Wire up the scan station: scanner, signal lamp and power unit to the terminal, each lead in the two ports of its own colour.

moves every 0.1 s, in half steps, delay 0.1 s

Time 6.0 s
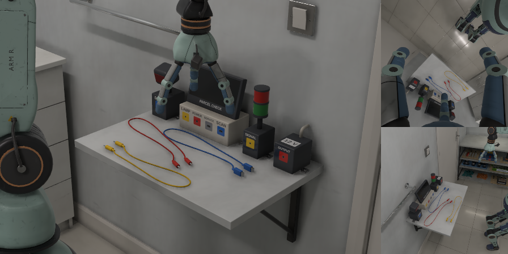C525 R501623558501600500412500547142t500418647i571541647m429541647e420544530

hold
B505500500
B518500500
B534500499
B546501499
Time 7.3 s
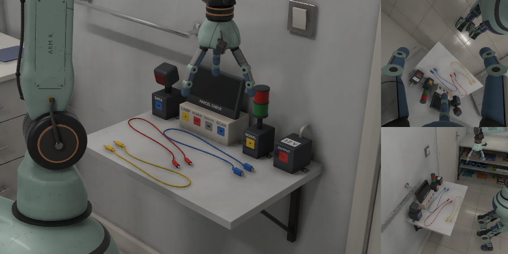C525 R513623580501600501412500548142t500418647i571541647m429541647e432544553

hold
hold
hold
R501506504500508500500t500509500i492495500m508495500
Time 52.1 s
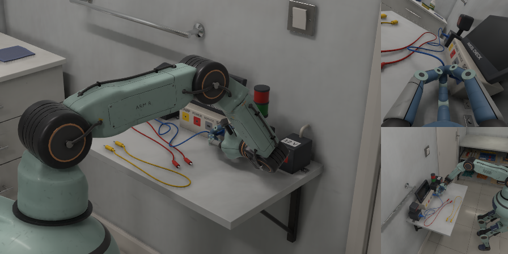C525 R515703678441518579580498560000t500496646i506502645m493501644e504625598

R495498497487498485500t500487501i509507502m492508503
R497496499485500486500t500486502i510507503
R498496501485500486500t500491501i510506503
R499496498488498487500t500497500i505502501
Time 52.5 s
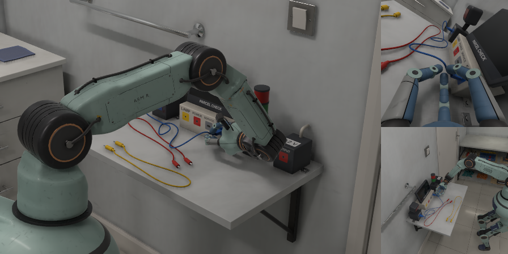C525 R515703678443532576579495561017t500483647i514509646m486507646e501617598

R502496493491500492500i501500500m499501500
R503494491494500494500t500501500i499499500
R503494491493500492500
R503492491493498492500i499499500
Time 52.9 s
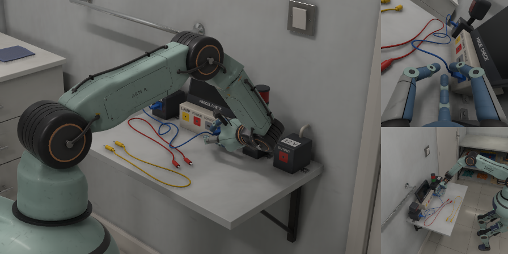C525 R515702676446541573579494562020t500482647i516510647m485509647e500611598

R503494489491498492500
R503492489491500492500
R501492489493500492500
R501492491493500492500
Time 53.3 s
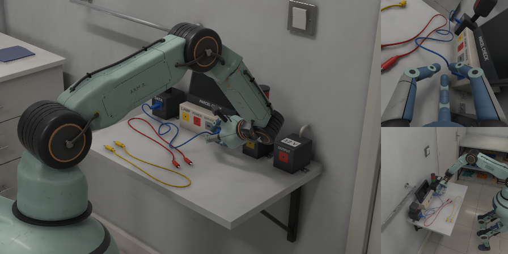C525 R516701674448548571578493562020t500482646i516509647m485509647e499606597

R501492489491500492500
R500488487491500490500
R499484484488498487500
R496478480482498483500
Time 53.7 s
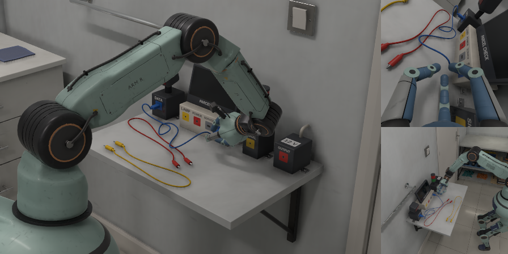C525 R516699671452556567577491563020t500482646i516509647m485509647e496599596

R491472478479498479500
R487468477476498478500
R483470478474496477500
R478472482474494477500
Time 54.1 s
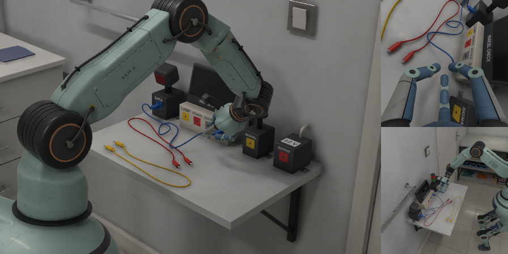C525 R514693666461573556575489565020t500482646i516509647m485509647e487585594

R474476485475492479500
R472478486473492479500
R471480488471492480500
R471480488473492481500
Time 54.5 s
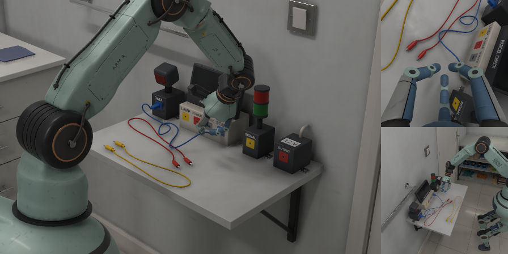C525 R509688662472588539570491571020t500482646i516509647m485509647e477575594

R474482489476492482500
R479486492481494485500
R484490495484496488500
R488492495489496491500
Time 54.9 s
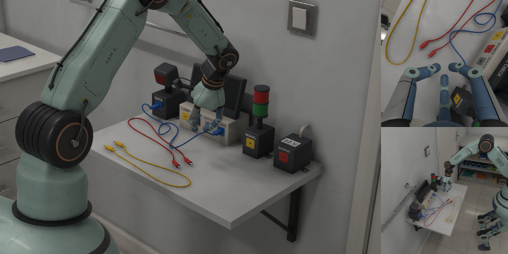C525 R504685659482596523565494575020t500482646i516509647m485509647e470570594

hold
hold
hold
hold
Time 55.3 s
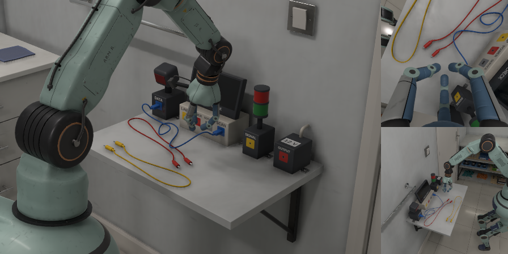C525 R503684659485597520564495576020t500482646i516509647m485509647e469570594

Rt500491503i508505503m492505503
Rt500471506i526515506m474515506
Rt500454504i544525503m456525503
Rt500449498i546527497m453527497
Rt500464495i533519494
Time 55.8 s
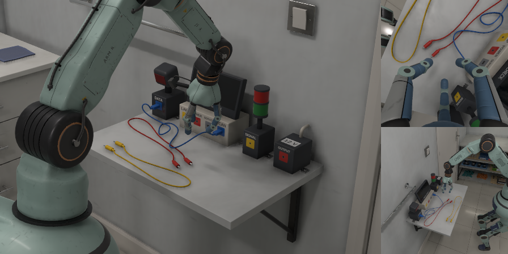C525 R503685659484597520564495576090t500447653i546526653m454526653e469570594

Rt500478494
Rt500491497
hold
hold
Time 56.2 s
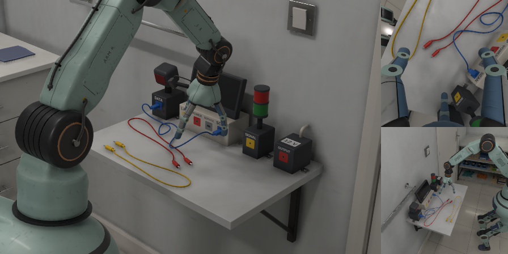C525 R503685659484597520564495576142t500417646i570540647m430540647e469570594

R491508497495498497500t500507500i496498499m504498499
R481518493491496492500t500514500i490495499m510495499
R473526494488492489500i491495499m509495499
R466532492486490488500t500510500i491495500m509494500
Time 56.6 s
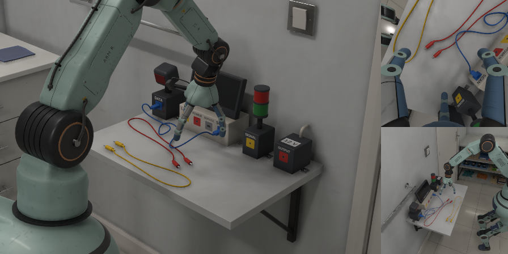C525 R501687658488598515562496578130t500427647i563537647m437537647e467570596

R463538488483490484500t500506500i490494500m510494500
R460542487483490484500t500505500i489494500m511494500
R467546489488490487500t500505500i490494500m510494500
R477546493491494492500t500506500i490494500m510494500
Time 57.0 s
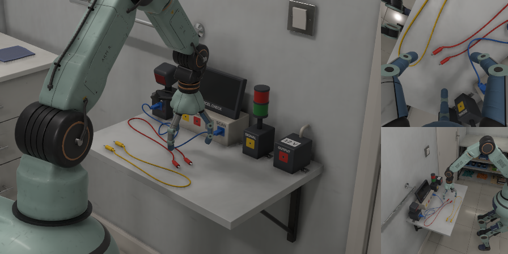C525 R493696655498600503556499583106t500436647i552530647m449530647e463572601

R486538496495496497500t500507500i490494500m511494500
R493526498t500508500i490494499m510494499
R497516497t500509500i490494495m510494494
Rt500509500i490494491m510494490
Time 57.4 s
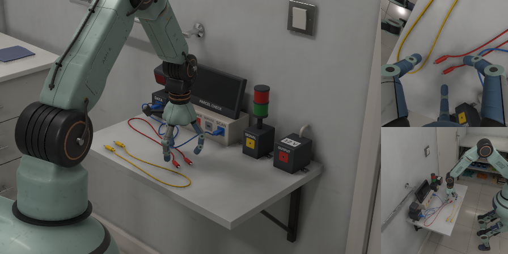C525 R490703654500600500554500584082t500444647i540523646m461523646e463575604

R500500500t500509500i488493488m511494488
Rt500511495i490494490m510494491
Rt500512491i491495494m510495495
Rt500512488i492495498m509495498
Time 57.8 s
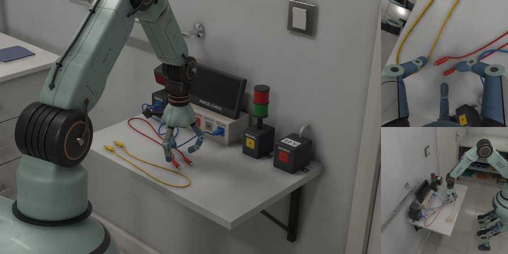C525 R490704654500600500554500584053t500457644i526515634m474515633e463575604

Rt500513491i490494500m510495500
Rt500510494i496498500m504497500
Rt500507498i495497500m504497500
Rt500505499
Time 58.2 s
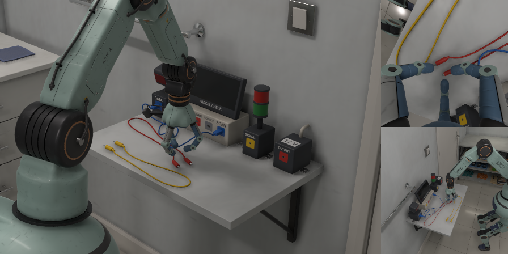C525 R490704654500600500554500584030t500472633i518510633m483510633e463575604

R489510505t500504500m502499500
R476522512t500505500
R473530515t500503499i498499499m502499499
R478530511t500505497i494497496m506497496
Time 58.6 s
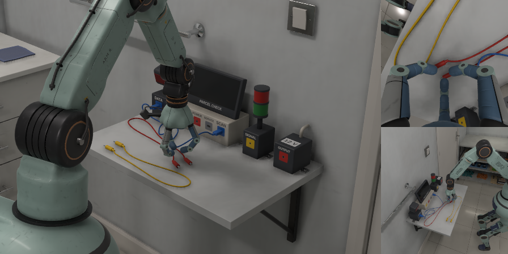C525 R487707656500600500554500584023t500478633i515509633m484509633e462578607

R485528507t500501499i499500499m501500499
R493524504502500499500t500504499i496498498m504498498
R496522501t500500501i502501501m498501501
R498520501t500503500i498498499m502498499
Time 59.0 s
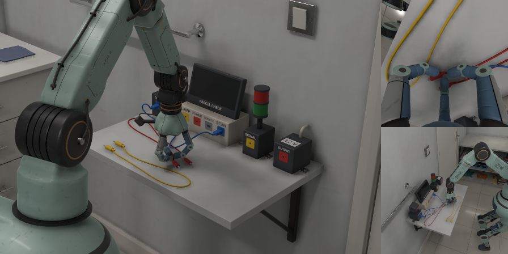C525 R484712657500600500554500584015t500481631i512507630m488507630e462581609

R502514499t500501501i504502502m497502502
R504510499t500501501m496502503
R504506499i503502502m494503504
R506502498m497501502
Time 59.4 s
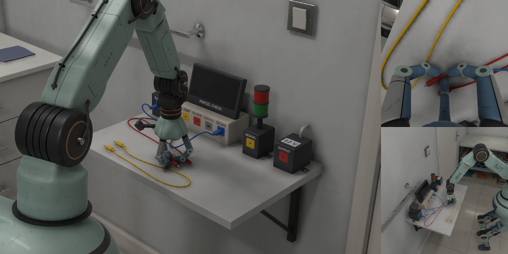C525 R484715657500600500554500584018t500482632i515508632m486508632e463582610

R506502498
R506504498
hold
hold
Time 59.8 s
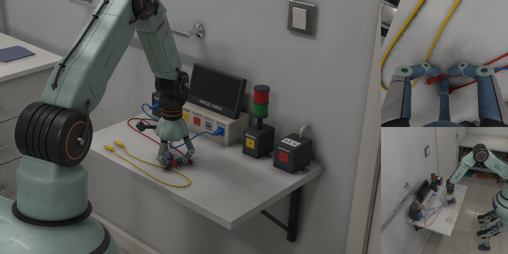C525 R485715657500600501554499584018t500483632i515508632m485508632e463582610

Rt500503501i497499501m502499501
Rt500505501i496498501m504498501
hold
Rt500504500i496498500m504497500
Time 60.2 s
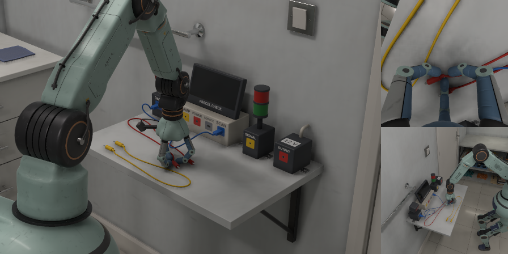C525 R486715657500600501554499584013t500486633i512507633m488507633e463582610

Rt500502498i496498497m504497497
Rt500506496i491495494m509494494
Rt500510493i488493490m513492490
R500498500t500508495i490494492m511494492
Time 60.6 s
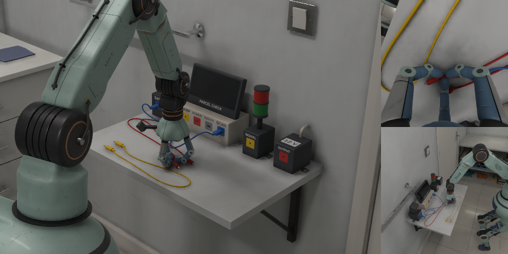C525 R486716656500600500554500584004t500489631i508504630m491505631e463583610

R502494499t500507496i492495494
R502490499t500507496i492495494
R500486500
R500482500
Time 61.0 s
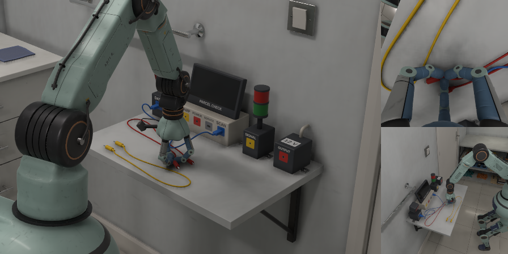C525 R486714656500600501554499584003t500490631i507504630m491505631e463581609

R500478500
R500476500
R500476500
R500484500t500506497i493495495m510495494
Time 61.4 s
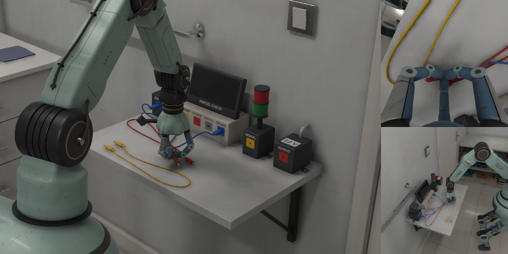C525 R486709657500600501554499584002t500491631i506504630m491504631e462578607

hold
hold
Ri493496495m510495494
R500498500t500505497i495496496m508496495
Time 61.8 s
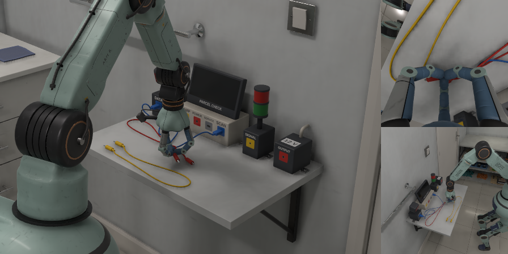C525 R486708656500600501554500584002t500491631i506504631m491504632e462578607

R501488502500494500500i495497497m508496496
R502474508500488500500t500503499i498498499m505498498
R504464511500480500500
R504458513500474500500
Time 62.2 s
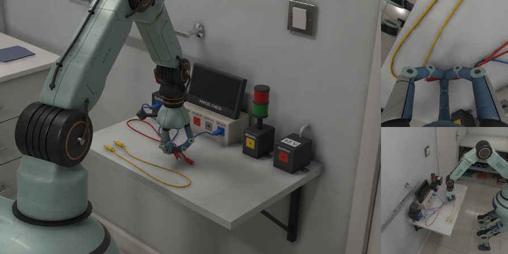C525 R486704657500600501548500588002t500491632i506504632m491505633e461575605

R505460515497470499500
R505468517497466499500t500502499i499499499m504498498
R506480519497464499500t500501499
R506490519500464500500m503498498
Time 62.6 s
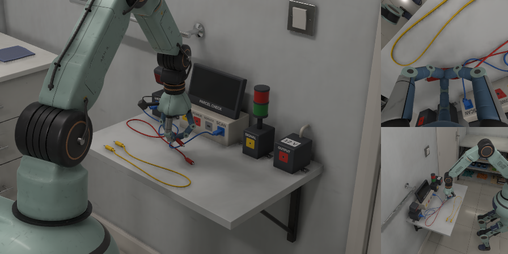C525 R487696661501600499526500596003t500491632i507504632m490505633e460574604

R505498517500464500500i499500500
R505500515497466499500t500501500i500501500m503499499
R503500518499464498500
R503500518499464498500
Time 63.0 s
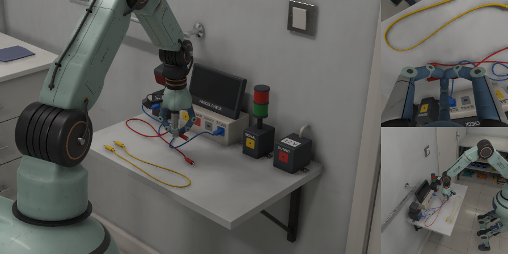C525 R488696665502600499500501600004t500490633i507504632m490506633e460576606

R505500517499464498500
R505500517499464498500
R505500517499464498500
R505498517499466498500
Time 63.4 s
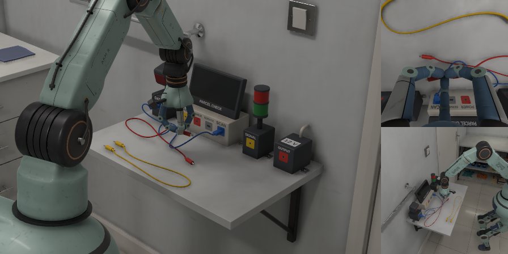C525 R489696668503600499472502596004t500491633i508504632m490506634e460578608

R505498517501464497500
R505500515501464497500m502498499
R505500515499464498500
R505500517499464498500
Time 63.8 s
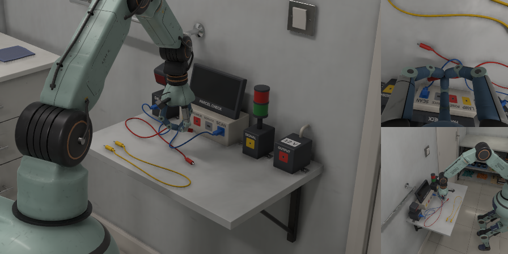C525 R490695672505600500448502585004t500491633i508504632m490506634e460579609

R505500517501464497500
R505498517501464497500
R505498517501464497500
R505500517501464497500
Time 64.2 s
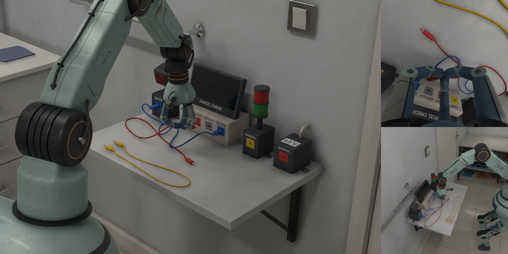C525 R492695676507600502427504568004t500490633i508504632m490506634e460581610

R505500517501464497500
R503500516499464498500
R503500518501464497500
R505500517501466497500
